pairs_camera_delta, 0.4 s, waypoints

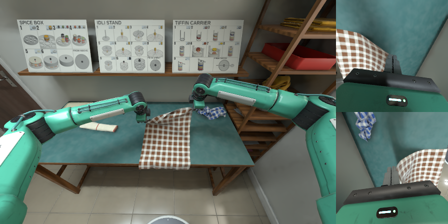R 155 -21 701, 0 48 88, 0 88 -48, 2. L -143 48 746, 1 47 88, 0 -88 47, 2. Base. Head 0 42. Camera 1495, 0 -74 -67

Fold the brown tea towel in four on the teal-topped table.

R: position x=+1 y=+4 z=+68 rotation rx=+5.2 ry=+0.0 rz=+0.0 grip=-1 | L: position x=+0 y=+8 z=+63 rotation rx=+5.3 ry=-0.3 rz=+0.3 grip=-2 | base forward=+0 left=+0 turn_left=+0.0
